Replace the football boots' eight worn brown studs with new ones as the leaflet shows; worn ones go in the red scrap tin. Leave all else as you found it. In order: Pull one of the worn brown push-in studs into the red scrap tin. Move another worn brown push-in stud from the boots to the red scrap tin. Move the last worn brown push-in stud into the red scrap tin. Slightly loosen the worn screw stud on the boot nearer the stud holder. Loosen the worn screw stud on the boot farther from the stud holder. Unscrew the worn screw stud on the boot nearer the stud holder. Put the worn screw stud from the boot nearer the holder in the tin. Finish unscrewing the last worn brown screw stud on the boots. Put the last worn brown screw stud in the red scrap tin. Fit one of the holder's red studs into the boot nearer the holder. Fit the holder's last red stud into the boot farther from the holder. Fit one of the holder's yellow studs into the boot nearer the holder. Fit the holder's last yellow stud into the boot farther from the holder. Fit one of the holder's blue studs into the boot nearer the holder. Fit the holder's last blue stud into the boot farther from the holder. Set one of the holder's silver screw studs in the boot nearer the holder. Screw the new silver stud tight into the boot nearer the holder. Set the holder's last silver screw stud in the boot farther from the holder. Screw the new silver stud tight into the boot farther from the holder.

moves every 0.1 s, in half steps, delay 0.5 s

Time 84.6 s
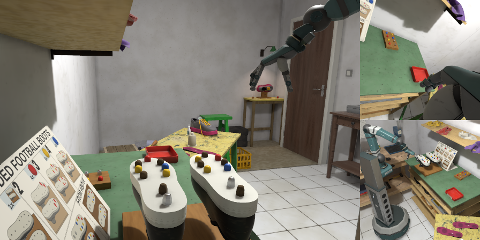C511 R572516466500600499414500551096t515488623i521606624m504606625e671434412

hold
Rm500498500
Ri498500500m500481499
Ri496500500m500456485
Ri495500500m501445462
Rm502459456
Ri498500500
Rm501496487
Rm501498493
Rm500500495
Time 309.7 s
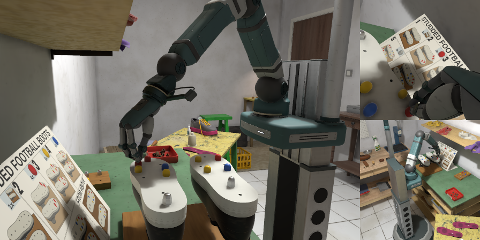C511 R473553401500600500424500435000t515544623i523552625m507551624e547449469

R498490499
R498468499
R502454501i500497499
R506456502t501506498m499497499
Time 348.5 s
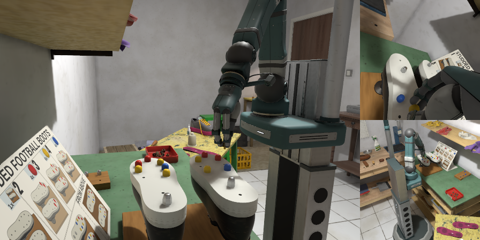C511 R526544405500600500445499416009t515533624i524557625m506558625e576434488

R500514500
R500510500
R499508502
Rt501509497i499497499m500495498
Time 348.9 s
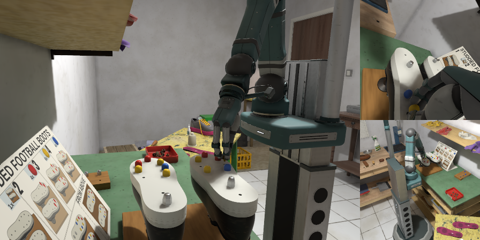C511 R526552405500600500445500416009t515533624i524557625m506558625e572436483

Rt501510497
Rt501511497i499496499
hold
R500500500
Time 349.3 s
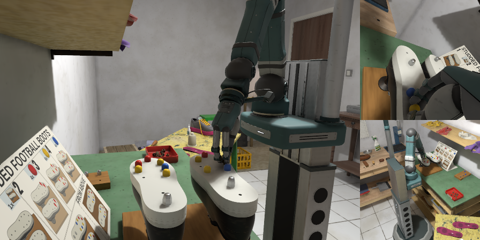C511 R526554405500600499445499416009t515533624i524556625m506558625e571437481

R502494501
R501494503
Rt500507498i499497499
R501500503m500495498
R500504500
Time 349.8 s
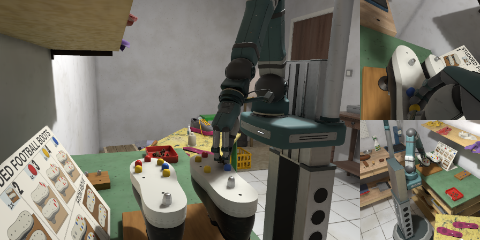C511 R526555405500600499445499416009t515534624i524556625m507558625e571437481

R500508500
R500510500
hold
hold
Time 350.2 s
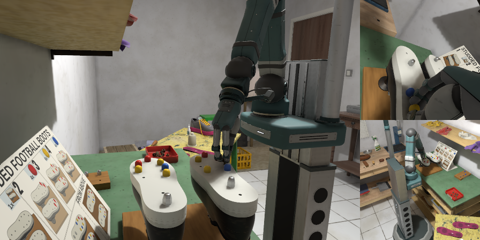C511 R526554405500600500445500416009t515534624i524557625m507558625e572436482

hold
Rt500506499i499498500m499497499
Rt500502500i500499500m500499500
R500502500t500499500i500501500m500501500
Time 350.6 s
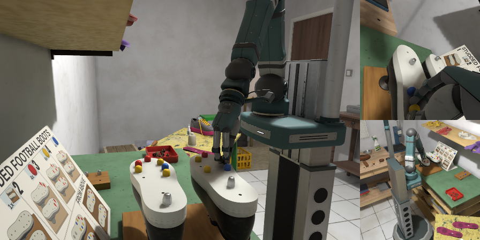C511 R526555406500600500445500416009t515533624i524557625m507558625e571437481

Rt500497500i500503500m501503500
Rt500495500i500505500m500505500
Rt500494500i500508500m500507500
Rt500497500
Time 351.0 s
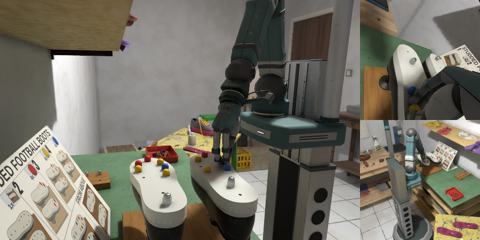C511 R526555405500600500445500416010t515533624i524557625m507558625e571437481

Ri500504500m500502500
R500498500t501501500
R500490500
R500484500
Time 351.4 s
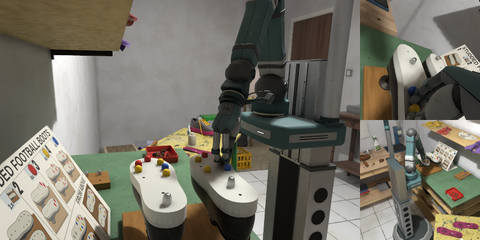C511 R526556405500600500445500416016t515530625i524560625m507561626e571437480

R500480500
R500480500
hold
R500494500
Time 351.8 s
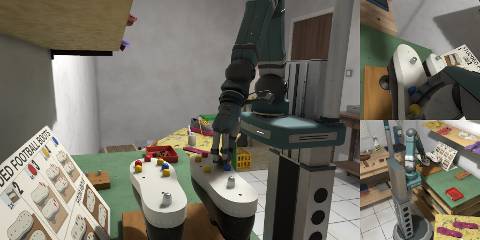C511 R526556406500600500445500416024t515527625i524565625m507566626e571437480

hold
hold
Rt500506500i500495500m500494500
hold
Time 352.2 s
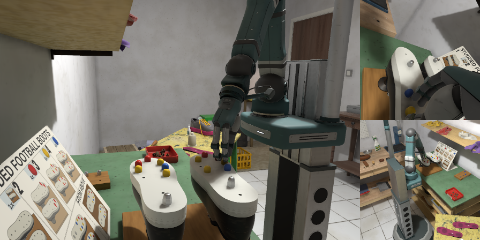C511 R526552405500600500445500416023t515528625i524566625m507566626e572436483

Rt500506500i500495500m500494500
Rt500505500i500495500m500494500
Rt500505500i500495500m500494500
Rt500505500i500494500m500494500
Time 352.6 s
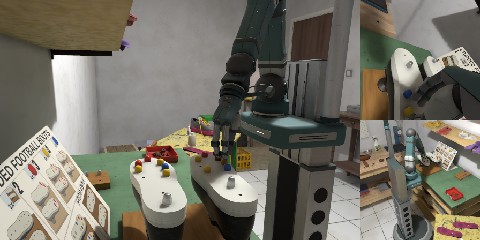C511 R526551405500600500445500416023t515528625i524566625m507565626e573436483

Rt500505500i500494500m500494500
Rt500505500i500494500
R500502500t500504499i499497499m499497499
R498506499t500508497i499495498m499496497
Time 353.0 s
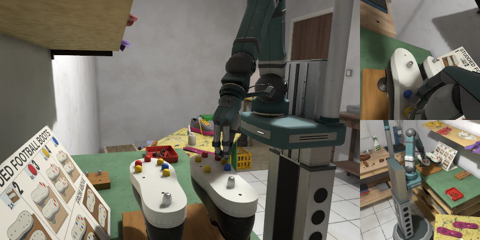C511 R526551405500600500445500416008t515535625i524559626m507557626e573436483

R496510499t501512496i499495498m499494497
R496516499t500505499i500498500m500498499
R498520499t500503499
R500528500t500506498i499497499m500497499
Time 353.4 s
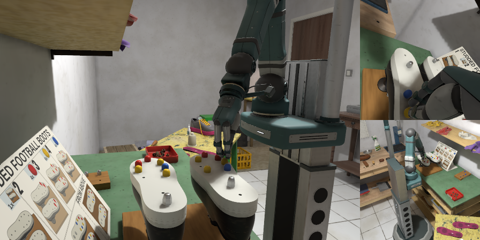C511 R526551405500600500445500416000t516541625i524552626m507551626e573436483

R500532500
R500534500
R500530500
R500516500
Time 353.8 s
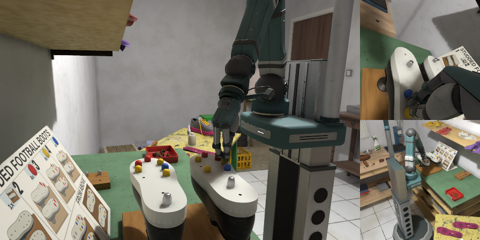C511 R526553405499600499445499416000t515542624i524551626m506549624e572436482

R500500500
R502478501
R502460501m500499500
R501454503t500507498
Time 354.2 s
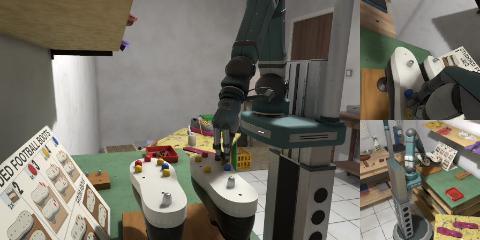C511 R526553405499600499445499416000t515541624i524550625m506548624e571436481

R501464503t500508498m499498499
R501480503t500508497i499497499m499497498
Rt500509497
Rt501509496i499496498
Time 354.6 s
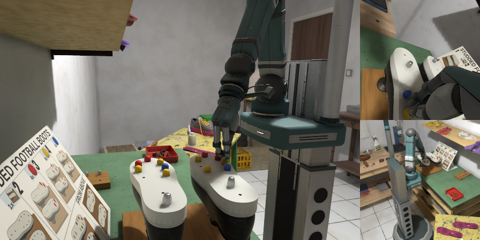C511 R526550405500600500445500416000t516542624i524551625m507549625e572436483

Rt501511496i498494498m500495498
Rt500505498i499498499m500498499
R497500501t500502499i499499499m500499499
R484490510500504500500t500498500i500502500m500503500
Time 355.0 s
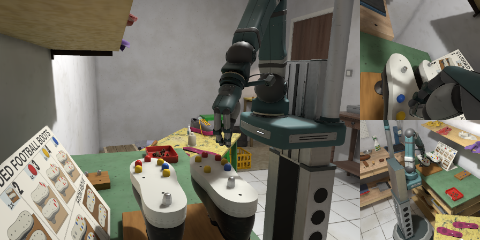C511 R526544406500600500445500416000t515543624i524551626m506550625e576434488

R465482518500510500500t500491500i501509500m500510500
R442480526500516500500t500486501i501513501m500515501
R421484530500520500500t500487500i500512500m500513500
R402494532500524500500
R391506535500524500500
R384514537500524500500
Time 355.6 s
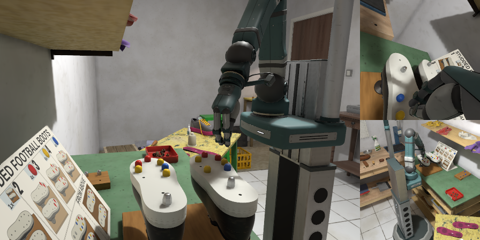C511 R525543406500600500444500417000t515542624i524552625m506550625e576434489

R383520539500524500500
R384526541499524502500
R388530545499522502500
R391532548501520503500
